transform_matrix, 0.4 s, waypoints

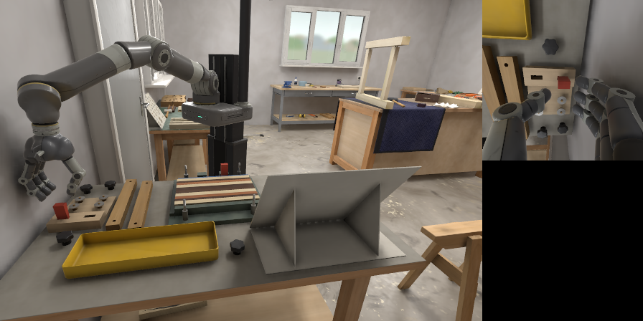R 789 184 976, 5 -5 -100, 81 -59 7, 42, tips 0 -34 176, 30 31 178, 0 31 178, -30 32 178. Base. Camera 908 1037 1353, -69 -62 -37, -68 73 3
matrix: 0.591 0.805 0.050 0.789 0.807 -0.589 -0.045 0.184 -0.007 0.067 -0.998 0.976; gripper: 0.042; thumb: 0.000 -0.034 0.176; index: 0.030 0.031 0.178; middle: 0.000 0.031 0.178; ring: -0.030 0.032 0.178
base: 0.000 0.000 0.000

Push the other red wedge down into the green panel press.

matrix: 0.584 0.810 0.057 0.794 0.812 -0.582 -0.044 0.184 -0.003 0.071 -0.997 0.923; gripper: 0.043; middle: 0.000 0.032 0.178
